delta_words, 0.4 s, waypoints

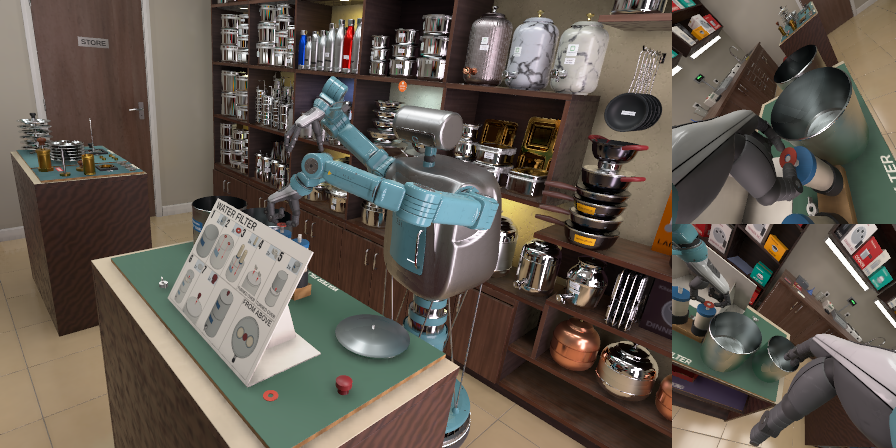R -85 266 1488, 0 100 0, -90 0 -44, 96, tips 15 -12 123, 21 106 124, 4 106 125. L -124 440 1174, 0 100 0, 95 0 -32, 13, tips 18 -27 107, 18 -65 108, 6 -45 64. Base. Camera 632, 2 34 94, 100 -7 0

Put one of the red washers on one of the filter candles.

R right 0 L left 1 down 4 near 1 close 13t499499498i501505498m500500500
